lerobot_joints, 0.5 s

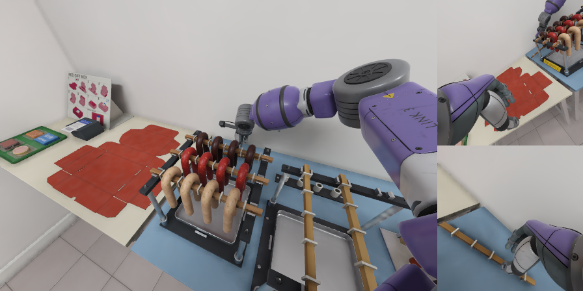R joints 127 42 -130 80 68 -51 87, 619 -313 865, -8 6 -99, 83 -56 -10, 28, tips 15 26 125, 24 68 125, 6 69 126, -10 41 66. L joints 129 75 -81 80 112 -81 -37, 507 404 1118, 0 0 -100, -71 71 0, 30, tips 15 -24 125, 24 -69 125, 6 -69 125, -10 -40 66. Torso joints 424. Base. Camera 168 -31 1315, 71 -28 -64, -37 -93 0
{"right_j1.pos": 126.8, "right_j2.pos": 42.2, "right_j3.pos": -130.1, "right_j4.pos": 80.3, "right_j5.pos": 68.0, "right_j6.pos": -51.2, "right_j7.pos": 86.9, "right_grip.pos": 29, "right_thumb_x.pos": 14.8, "right_thumb_y.pos": 25.7, "right_thumb_z.pos": 124.7, "right_index_x.pos": 24.0, "right_index_y.pos": 67.9, "right_index_z.pos": 125.3, "right_middle_x.pos": 6.0, "right_middle_y.pos": 68.5, "right_middle_z.pos": 125.5, "right_ring_x.pos": -10.0, "right_ring_y.pos": 40.6, "right_ring_z.pos": 65.8, "left_j1.pos": 128.6, "left_j2.pos": 74.8, "left_j3.pos": -81.5, "left_j4.pos": 80.3, "left_j5.pos": 112.5, "left_j6.pos": -80.9, "left_j7.pos": -36.9, "left_grip.pos": 31, "left_thumb_x.pos": 14.7, "left_thumb_y.pos": -24.2, "left_thumb_z.pos": 124.6, "left_index_x.pos": 23.9, "left_index_y.pos": -69.3, "left_index_z.pos": 125.2, "left_middle_x.pos": 6.3, "left_middle_y.pos": -69.2, "left_middle_z.pos": 125.3, "left_ring_x.pos": -9.9, "left_ring_y.pos": -40.0, "left_ring_z.pos": 65.6, "t1.pos": 423.6, "forward.pos": 0.0, "left.pos": 0.0, "turn_left.pos": 0.0}

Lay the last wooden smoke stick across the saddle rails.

{"right_j1.pos": 121.5, "right_j2.pos": 43.0, "right_j3.pos": -124.6, "right_j4.pos": 78.4, "right_j5.pos": 65.1, "right_j6.pos": -52.4, "right_j7.pos": 85.8, "right_grip.pos": 29, "right_thumb_x.pos": 14.9, "right_thumb_y.pos": 25.7, "right_thumb_z.pos": 124.7, "right_index_x.pos": 24.0, "right_index_y.pos": 67.7, "right_index_z.pos": 125.3, "right_middle_x.pos": 6.0, "right_middle_y.pos": 68.6, "right_middle_z.pos": 125.5, "right_ring_x.pos": -9.9, "right_ring_y.pos": 40.6, "right_ring_z.pos": 65.9, "left_j1.pos": 128.7, "left_j2.pos": 74.8, "left_j3.pos": -81.4, "left_j4.pos": 80.4, "left_j5.pos": 112.5, "left_j6.pos": -81.0, "left_j7.pos": -36.8, "left_grip.pos": 31, "left_thumb_x.pos": 14.7, "left_thumb_y.pos": -24.3, "left_thumb_z.pos": 124.6, "left_index_x.pos": 23.8, "left_index_y.pos": -68.8, "left_index_z.pos": 125.3, "left_middle_x.pos": 6.3, "left_middle_y.pos": -68.9, "left_middle_z.pos": 125.3, "left_ring_x.pos": -9.9, "left_ring_y.pos": -40.0, "left_ring_z.pos": 65.7, "t1.pos": 423.1, "forward.pos": -0.1, "left.pos": 0.0, "turn_left.pos": 0.0}
